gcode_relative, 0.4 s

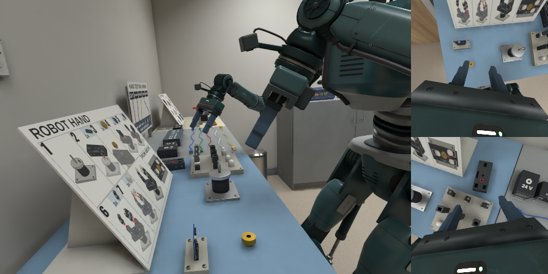R 525 -237 144, 54 24 -80, 52 -85 10, 84. L 423 245 206, 47 -18 -87, -35 -94 0, 46. Base. Camera 519 631 301, -2 -97 -22, -100 4 -8

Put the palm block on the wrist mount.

T1 G91 G1 X76.6 Y30.2 Z-48.7 A1.1 B5.2 C-14.2 S84.0
T2 G91 G1 X-0.2 Y0.2 Z-0.3 A0.1 B0.0 C0.1 S45.5
